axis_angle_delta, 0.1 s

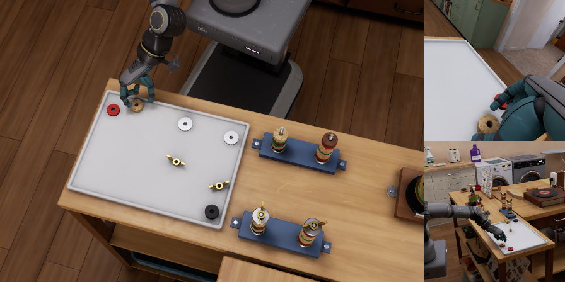R 496 -43 42, 28 25 -93, 66 -75 -1, 24, tips 13 14 104, 13 65 105, 5 36 62. Base. Camera 920 394 1107, -35 -20 -92, -45 89 -2

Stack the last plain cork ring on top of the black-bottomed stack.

position: 0.2 -1.3 -0.5; rotation: -0.33 -0.27 -0.90 0.7; gripper: 2.5; thumb: 0.0 0.0 0.0; index: 0.0 0.0 0.0; middle: 0.0 0.0 0.0
base: 0.0 0.0 0.0
